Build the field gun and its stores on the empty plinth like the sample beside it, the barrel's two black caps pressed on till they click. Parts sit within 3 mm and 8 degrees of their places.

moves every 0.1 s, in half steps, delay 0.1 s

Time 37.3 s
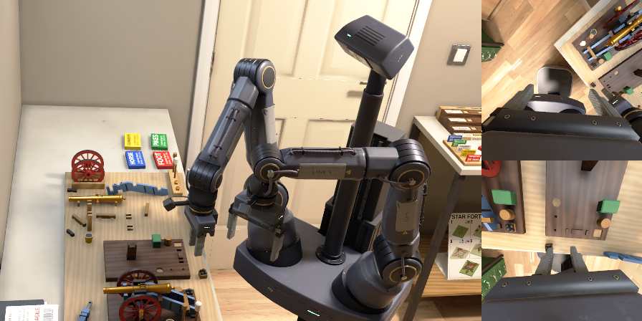C530 R507780605500600501462499593034e529674663 L538738562500600500416500554110e615674571

R525524478
R513514492
hold
hold
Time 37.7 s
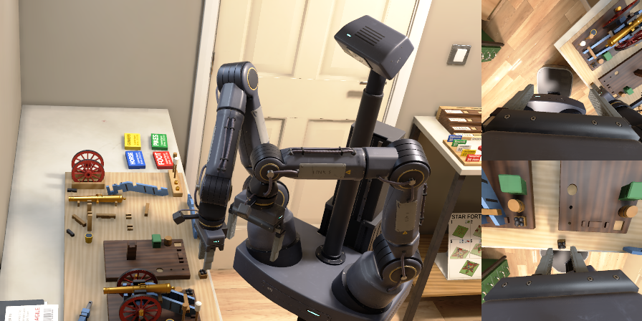C530 R513784599500600500465500594034e520676660 L538738562500600500416500554110e615674571

hold
hold
R500514500500502500500
R500530500
R500536502
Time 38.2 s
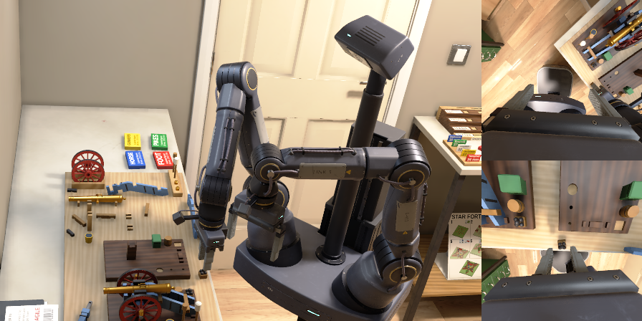C530 R513786599500600500465500594034e518677659 L538738563500600500416500554110e615674571

R502534502
R504528501
R502518500
R502508500500500500500
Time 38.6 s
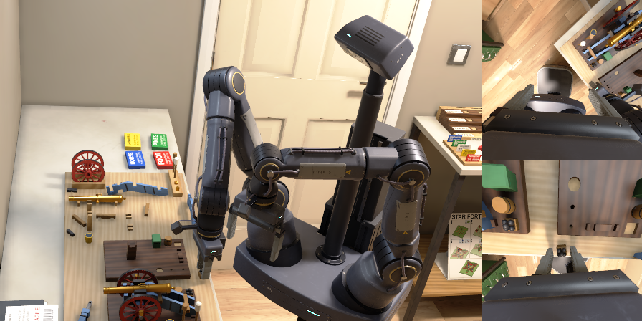C530 R513793599500600500466500594034e511680655 L538738562500600500416500554110e615674571

hold
R502498502
R502498502500500500466
hold
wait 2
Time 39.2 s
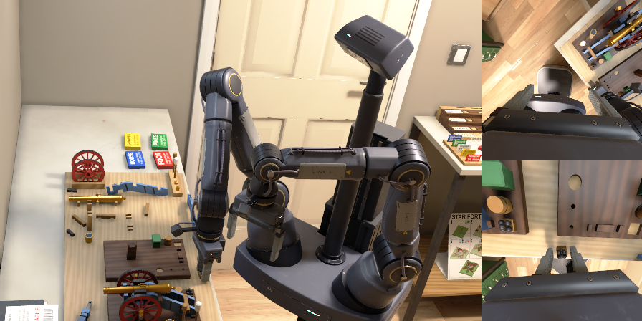C530 R513794599500600500466500594034e509680655 L538738563500600500416500554110e615674572

hold
hold
hold
hold
R495482509500502500500
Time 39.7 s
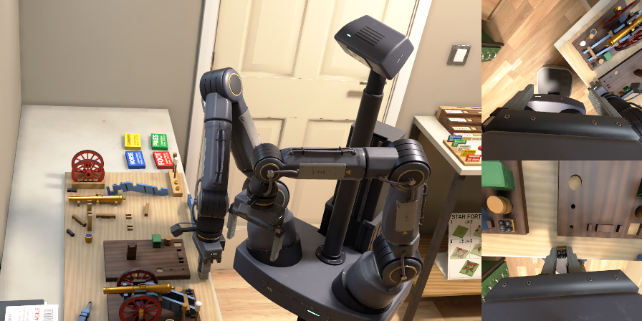C530 R513794599500600500466500594019e509680655 L538738563500600500416500554110e615674572

R487464520500504500500
R471460545500508500500
R455466568500510500500
R445474582500508500500
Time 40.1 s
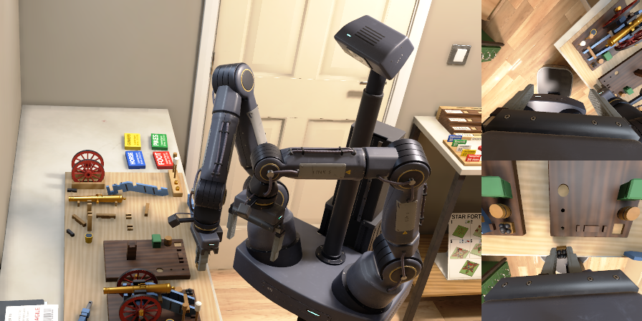C530 R509789604501600500469500595019e520676660 L538738563500600500416500554110e615674572

R445484582500508502500
R450496575502508502500
R462506561502508500500
R476518538
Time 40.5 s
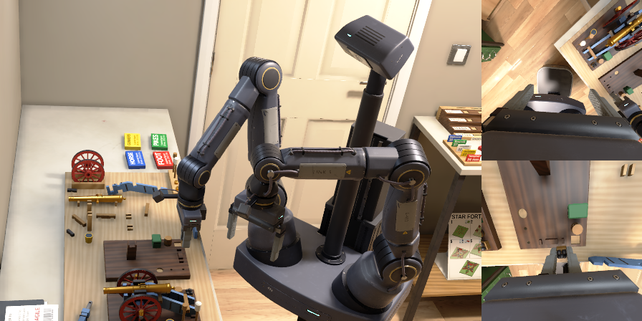C530 R497785621500600500475500597019e535672663 L538738563500600500416500554110e615674571

R489524518500502502500
R499516506
hold
hold
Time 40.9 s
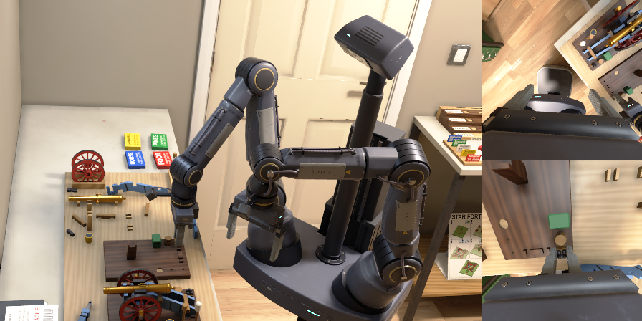C530 R493790626500600500478500598019e532673662 L537738562500600500416500554110e615674571

hold
R502500500
R502502502
R502502502
R502502502
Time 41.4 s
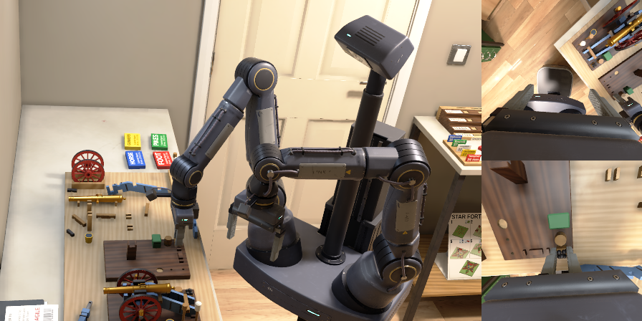C530 R493790626500600500478500597019e531673662 L538738562500600500416500554110e615674571

R502504500
R502506500
R502504502
R504504501
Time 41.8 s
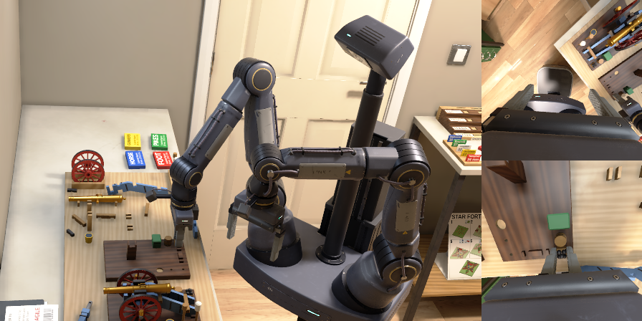C530 R493791626500600500478500597019e530673662 L538738563500600500416500554110e615674571

hold
hold
R502498500500500500510
R502498500500500500507
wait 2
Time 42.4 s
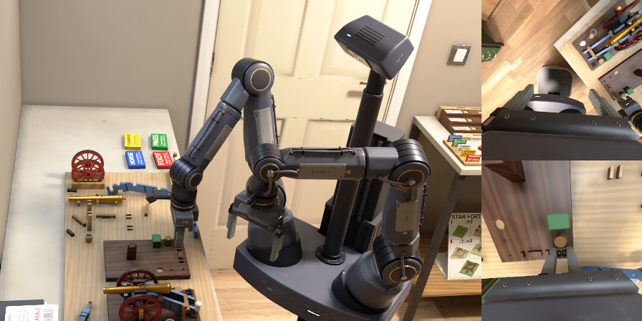C530 R493792626500600500478500598019e529673662 L538738563500600500416500554110e615674571

hold
hold
R502496502
R502480502
